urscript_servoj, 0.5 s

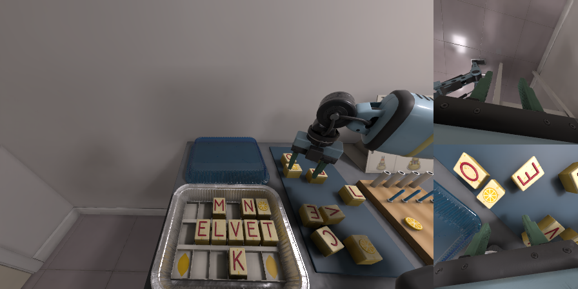R joints 131 65 -96 109 -85 91 -93, 482 -348 99, 0 0 -100, -68 -74 0, 61. L joints 123 85 -72 131 103 -104 -54, 354 382 159, 1 -1 -100, 98 -19 1, 50. Torso joints 342. Base. Head -10 38. Camera 220 -16 454, 77 -14 -62, -18 -98 0
servoj([2.2918, 1.1348, -1.6780, 1.9081, -1.4859, 1.5881, -1.6282]) # right
rq_move(113) # right
servoj([2.1418, 1.4893, -1.2509, 2.2879, 1.7983, -1.8137, -0.9371]) # left
rq_move(140) # left
set_torso([0.342])
set_base([0.000, 0.000, 0.0000])
set_head([-0.1825, 0.6690])

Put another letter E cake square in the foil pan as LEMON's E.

servoj([2.2449, 1.2370, -1.6547, 1.7538, -1.5274, 1.5927, -2.3107]) # right
